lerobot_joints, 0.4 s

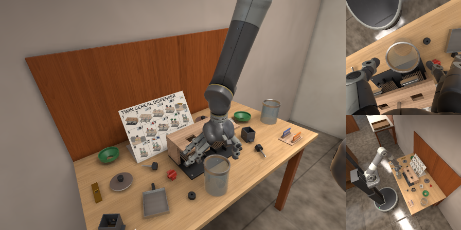R joints -11 43 5 121 -17 19 -40, 484 119 177, 0 0 -100, 47 88 0, 124, tips 0 -75 176, 30 124 157, 0 72 178, -30 125 156. Torso joints 921. Base. Camera 99 524 678, 76 -44 -48, -53 -84 -8
{"j1.pos": -10.9, "j2.pos": 43.4, "j3.pos": 5.1, "j4.pos": 120.8, "j5.pos": -17.1, "j6.pos": 18.8, "j7.pos": -40.0, "grip.pos": 81, "thumb_x.pos": 0.0, "thumb_y.pos": -75.0, "thumb_z.pos": 175.8, "index_x.pos": 30.3, "index_y.pos": 124.5, "index_z.pos": 157.2, "middle_x.pos": 0.0, "middle_y.pos": 72.3, "middle_z.pos": 178.4, "ring_x.pos": -30.3, "ring_y.pos": 125.2, "ring_z.pos": 156.3, "t1.pos": 920.7, "forward.pos": 0.0, "left.pos": 0.0, "turn_left.pos": 0.0}

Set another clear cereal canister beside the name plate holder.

{"j1.pos": -11.7, "j2.pos": 48.0, "j3.pos": 4.0, "j4.pos": 119.3, "j5.pos": -16.7, "j6.pos": 15.0, "j7.pos": -38.4, "grip.pos": 81, "thumb_x.pos": 0.0, "thumb_y.pos": -74.2, "thumb_z.pos": 175.8, "index_x.pos": 30.3, "index_y.pos": 123.7, "index_z.pos": 157.8, "middle_x.pos": 0.0, "middle_y.pos": 72.6, "middle_z.pos": 178.3, "ring_x.pos": -30.3, "ring_y.pos": 125.3, "ring_z.pos": 156.1, "t1.pos": 920.7, "forward.pos": -0.1, "left.pos": 0.0, "turn_left.pos": 0.0}
